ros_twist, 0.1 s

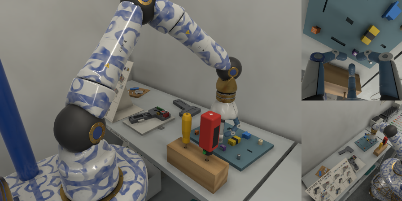R 508 -88 860, 0 1 -100, -3 -100 -1, 25, tips 0 -21 133, 18 10 132, -18 11 132. Base. Camera -70 -424 1303, 57 71 -42, 77 -64 -5

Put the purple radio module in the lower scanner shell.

twist: {linear: {x: 0.004, y: -0.010, z: -0.066}, angular: {x: 0.05, y: 0.00, z: -0.05}}
gripper: {position: 0.026}
thumb: {thumb_x: 0.000, thumb_y: 0.000, thumb_z: 0.000}
index: {index_x: 0.000, index_y: 0.000, index_z: 0.000}
middle: {middle_x: 0.000, middle_y: 0.000, middle_z: 0.000}
cmd_vel: {linear: {x: 0.000, y: 0.000}, angular: {z: 0.00}}
